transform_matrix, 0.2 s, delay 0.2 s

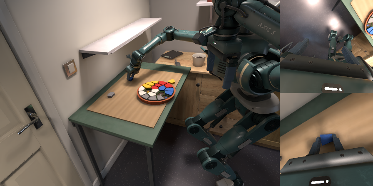R 596 -341 32, 33 -33 -89, -71 -71 0, 39. L 284 306 347, 0 0 -100, 0 -100 0, 110. Base. Camera 539 776 626, 0 -83 -55, -99 6 -10
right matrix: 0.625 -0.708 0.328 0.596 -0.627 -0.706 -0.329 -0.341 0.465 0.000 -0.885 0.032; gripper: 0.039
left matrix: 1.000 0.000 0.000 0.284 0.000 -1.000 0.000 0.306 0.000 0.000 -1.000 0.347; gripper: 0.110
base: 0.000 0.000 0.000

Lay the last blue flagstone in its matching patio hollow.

right matrix: 0.661 -0.665 0.347 0.587 -0.589 -0.747 -0.309 -0.329 0.465 0.001 -0.885 0.059; gripper: 0.033
